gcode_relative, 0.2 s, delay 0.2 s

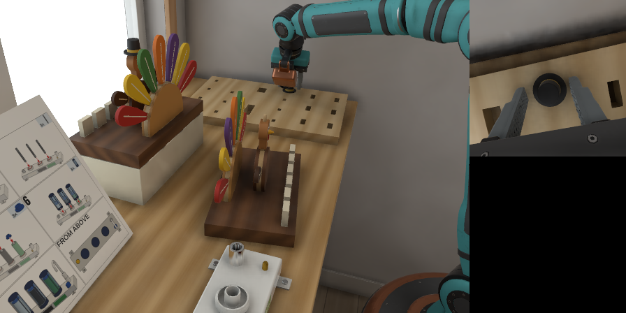R 641 -443 50, 1 -35 -94, -100 -3 0, 52. Base. Camera 395 855 554, 27 -82 -51, -95 -33 3

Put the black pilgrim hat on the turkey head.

G91 G1 X-0.2 Y0.2 Z-0.5 A0.0 B0.0 C0.0 S12.0
